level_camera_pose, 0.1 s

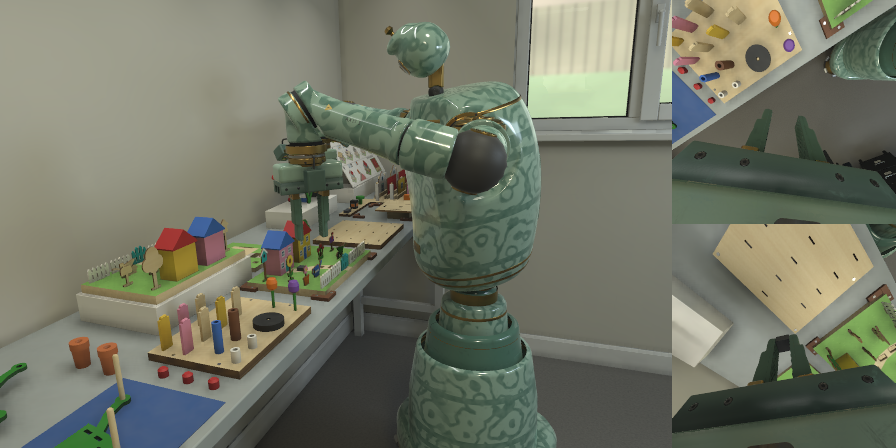R -56 277 1480, -1 100 1, 58 1 -82, 17. L -54 233 851, 0 100 -1, 93 0 37, 34. Base. Camera 420, -1 25 97, 100 5 0
R486569620499600501558501418017 L486558463500600499593500537034 B500500500

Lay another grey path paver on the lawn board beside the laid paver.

R485571610499600500577501437008
